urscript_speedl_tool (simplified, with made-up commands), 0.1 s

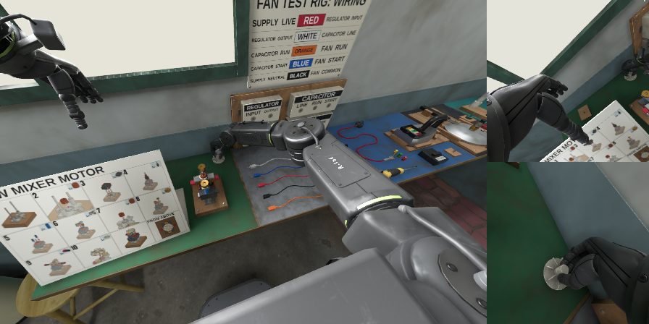R -121 563 541, 0 100 0, -76 0 65, 11, tips 12 25 104, 20 50 105, 5 48 104, -8 34 55, -18 33 50. L -305 172 291, 0 100 0, 31 0 -95, 81, tips 13 10 103, 18 -89 104, 3 -90 105, -11 -90 102, -24 -88 86. Base. Camera 1391, 0 75 66, 100 0 0

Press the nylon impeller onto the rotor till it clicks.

right: speedl(in_tool([0.000, -0.002, -0.059, 0.00, 0.01, -0.09]), a=5)
right: rq_move(255)
right: set_thumb([0.000, 0.000, 0.000])
right: set_index([0.000, 0.000, 0.000])
right: set_middle([0.000, 0.000, 0.000])
right: set_ring([0.000, 0.000, 0.000])
right: set_little([0.000, 0.000, 0.000])
left: speedl(in_tool([0.000, 0.000, 0.000, 0.00, 0.00, 0.00]), a=5)
left: rq_move(0)
left: set_thumb([0.000, 0.000, 0.000])
left: set_index([0.000, 0.000, 0.000])
left: set_middle([0.000, 0.000, 0.000])
left: set_ring([0.000, 0.000, 0.000])
left: set_little([0.000, 0.000, 0.000])
set_base([0.000, 0.000, 0.00])
